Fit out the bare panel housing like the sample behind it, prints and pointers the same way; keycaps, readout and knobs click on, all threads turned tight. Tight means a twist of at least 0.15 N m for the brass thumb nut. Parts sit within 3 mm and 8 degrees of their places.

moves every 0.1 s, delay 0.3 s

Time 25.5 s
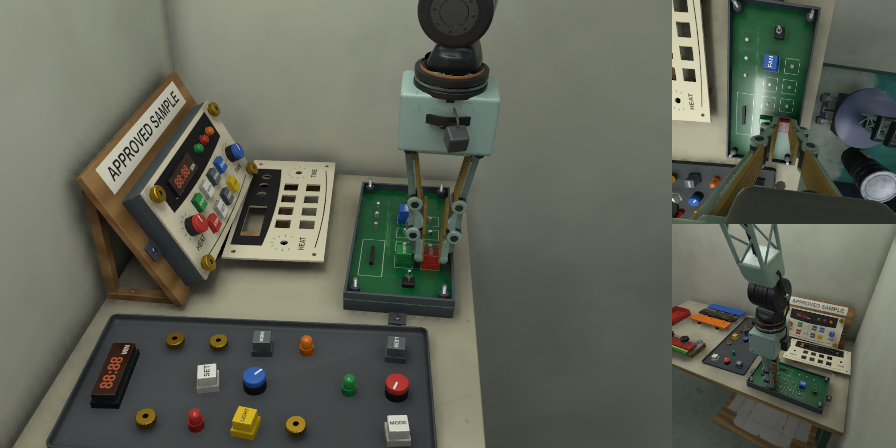C534 R537637438500600500599501486020e590448421

R500504500
R500501500
R500499500
R499498500
hold
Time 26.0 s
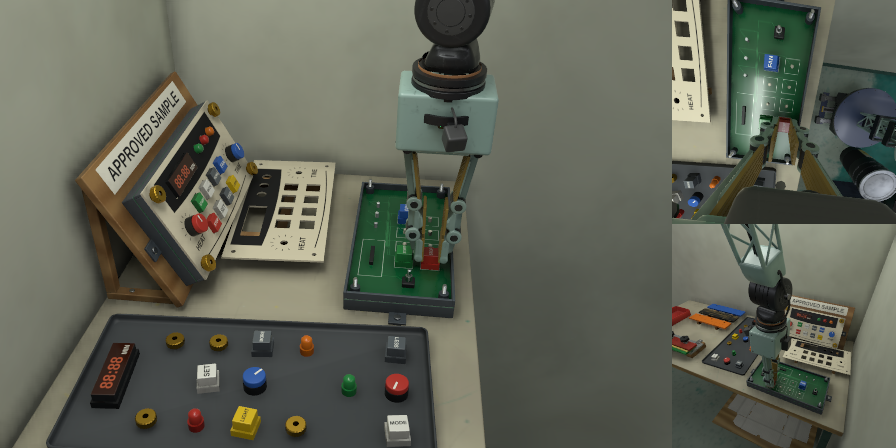C534 R537637438500600500599500486020e590448421

hold
R500498500500500500510
R500498500500499500505
hold
hold
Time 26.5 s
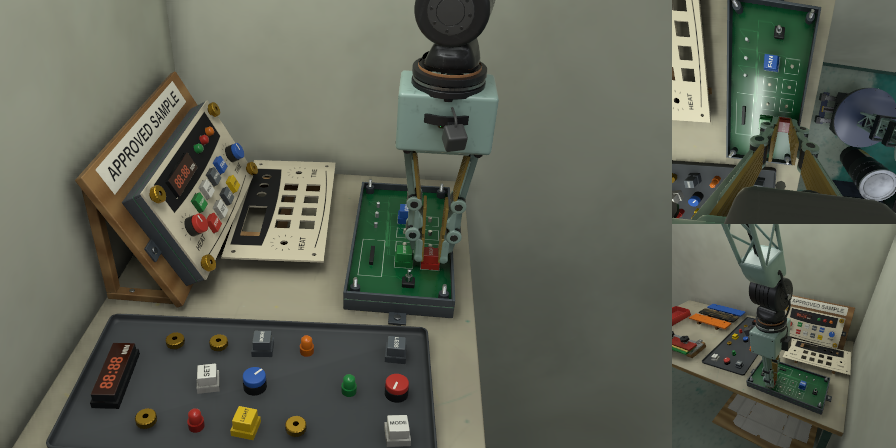C534 R537637438500600500599500486020e590448421

R499496499
R497488496
R490483487500501500500
R479486475
R470492464500502500500
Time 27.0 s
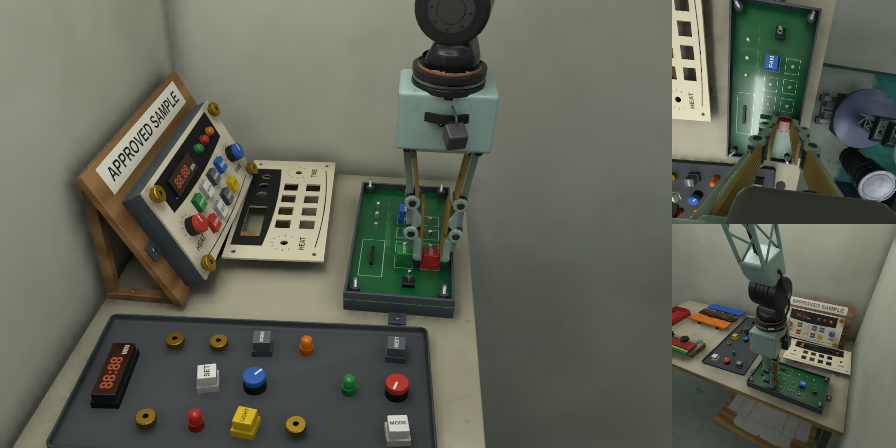C534 R537636438500600500599500487026e591447421

R464496457500502500500
R462499454500502500500
R461501453499502501500
R461501453499502501500
R462500453499502501500
